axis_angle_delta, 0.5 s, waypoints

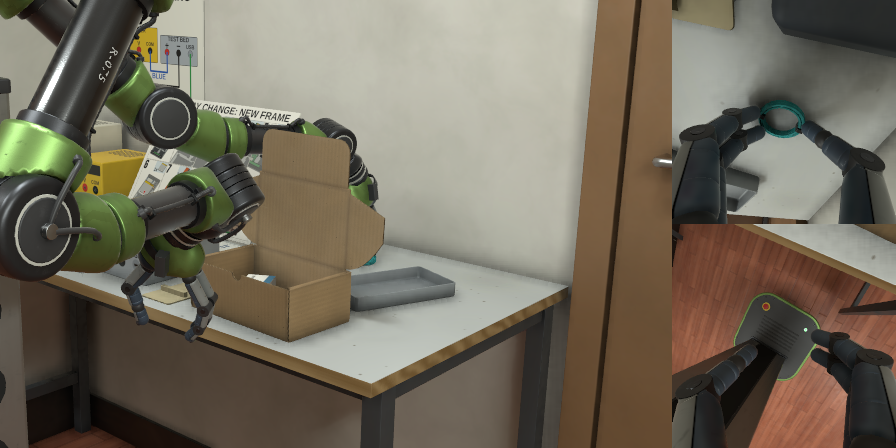R 176 -82 52, 12 25 -96, 57 -81 -14, 58, tips 0 -38 145, 12 37 147, -12 37 147. L 743 58 22, 3 -16 -99, 99 17 0, 41, tips 0 28 144, 12 -33 147, -12 -28 145. Base. Camera -547 -1088 494, 71 67 -24, 69 -72 3

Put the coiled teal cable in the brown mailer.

right position: 0.0 0.0 0.0; gripper: 5.8; thumb: 0.0 0.0 0.0; index: 0.0 0.0 0.0; middle: 0.0 0.0 0.0
left position: -1.8 -0.4 10.7; rotation: 0.02 -0.12 -0.99 1.5; gripper: 2.6; thumb: 0.0 -2.7 -1.0; index: 0.0 2.8 -0.9; middle: 0.0 2.2 -0.6
base: 0.0 0.0 0.0
